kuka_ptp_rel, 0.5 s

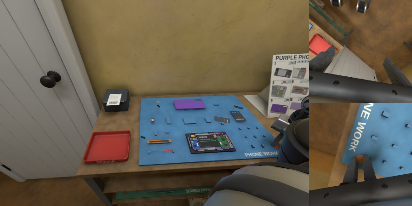R joints 73 129 -110 100 -84 55 -127, 71 -613 22, 0 0 -100, 100 6 0, 13. L joints 115 47 -80 124 -60 102 -97, 300 151 305, 0 0 -100, 0 100 0, 110. Torso joints 414. Base. Head -35 39. Camera 110 -48 478, 63 -44 -64, -57 -82 0

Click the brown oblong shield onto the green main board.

R: PTP_REL {A1 -2.25, A2 2.22, A3 4.95, A4 2.87, A5 0.74, A6 2.91, A7 1.83}
R: GRIP(9.7)
L: PTP_REL {A1 -0.04, A2 0.17, A3 0.01, A4 0.08, A5 -0.02, A6 -0.01, A7 -0.09}
